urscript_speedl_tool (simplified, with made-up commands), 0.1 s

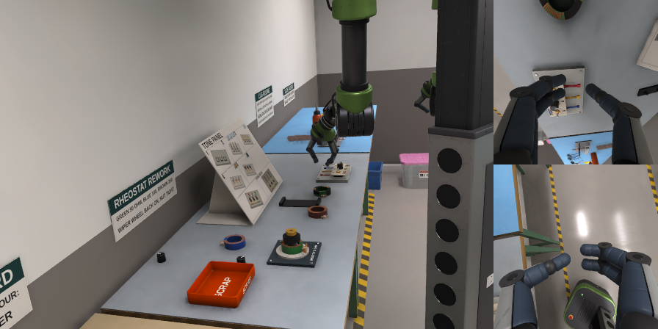R 725 372 1832, 13 86 49, 93 7 -36, 13, tips 0 -16 130, 12 14 131, -12 14 130. L 244 477 1640, -3 97 22, -91 -12 39, 29, tips 0 24 146, 12 -23 147, -12 -23 146. Base. Camera 572, -2 28 96, 100 9 0

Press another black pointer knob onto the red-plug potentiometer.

right: speedl(in_tool([0.000, 0.000, 0.000, 0.00, 0.00, 0.00]), a=5)
right: rq_move(229)
right: set_thumb([0.000, 0.000, 0.000])
right: set_index([0.000, 0.000, 0.000])
right: set_middle([0.000, 0.000, 0.000])
left: speedl(in_tool([0.225, 0.123, -0.080, -0.22, -0.23, -0.38]), a=5)
left: rq_move(197)
left: set_thumb([0.000, 0.000, 0.000])
left: set_index([0.000, 0.000, 0.000])
left: set_middle([0.000, 0.000, 0.000])
set_base([0.000, 0.000, 0.00])
